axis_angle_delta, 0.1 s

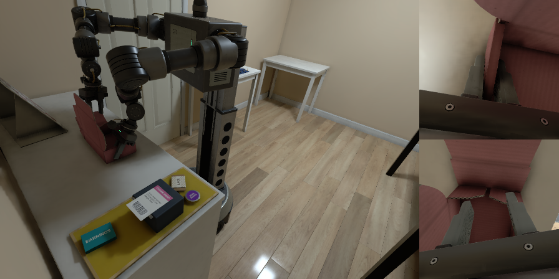R 508 -142 917, 10 2 -99, -88 -46 -10, 44. L 503 93 825, 53 8 -84, 15 -99 0, 13. Base. Camera 639 868 1407, -53 -64 -55, -80 59 9

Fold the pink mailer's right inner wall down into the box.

right position: -0.3 -3.2 1.2; rotation: -0.12 0.01 0.99 23.3; gripper: 4.1
left position: 0.1 0.0 -0.2; rotation: 0.07 -0.99 -0.09 0.4
base: 0.0 0.0 0.0
